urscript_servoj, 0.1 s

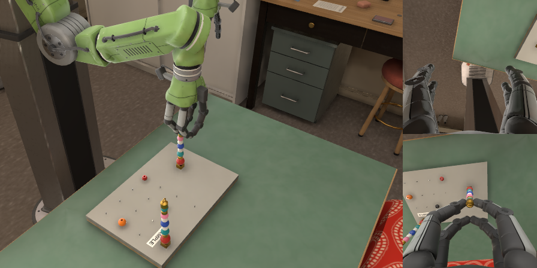R joints 0 -7 23 95 122 145 51, 441 -196 154, 0 0 -100, 32 95 0, 9, tips 18 -12 147, 18 13 147, -18 7 144, -18 -6 144. L joints -16 -40 70 83 120 148 -134, 372 111 223, 0 0 -100, 0 -100 0, 126, tips 18 74 147, 18 -74 147, -18 -74 147, -18 74 147. Torso joints 800. Base. Camera 699 -861 726, -24 73 -63, 94 34 4
servoj([-0.0030, -0.1135, 0.3956, 1.6648, 2.1313, 2.5353, 0.8856]) # right
rq_move(236) # right
set_thumb([0.018, -0.012, 0.147]) # right
set_index([0.018, 0.013, 0.147]) # right
set_middle([-0.018, 0.007, 0.144]) # right
set_ring([-0.018, -0.006, 0.144]) # right
servoj([-0.2874, -0.6991, 1.2282, 1.4404, 2.0863, 2.5895, -2.3387]) # left
rq_move(0) # left
set_thumb([0.018, 0.074, 0.147]) # left
set_index([0.018, -0.074, 0.147]) # left
set_middle([-0.018, -0.074, 0.147]) # left
set_ring([-0.018, 0.074, 0.147]) # left
set_torso([0.800])
set_base([0.000, 0.000, 0.0000])

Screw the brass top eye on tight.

servoj([0.0161, -0.0923, 0.3275, 1.7259, 2.1047, 2.5692, 1.3597]) # right
rq_move(255) # right
set_thumb([0.018, -0.003, 0.143]) # right
set_index([0.018, -0.001, 0.141]) # right
set_middle([-0.018, 0.003, 0.142]) # right
set_ring([-0.018, -0.002, 0.142]) # right
set_base([0.000, 0.000, 0.0002])
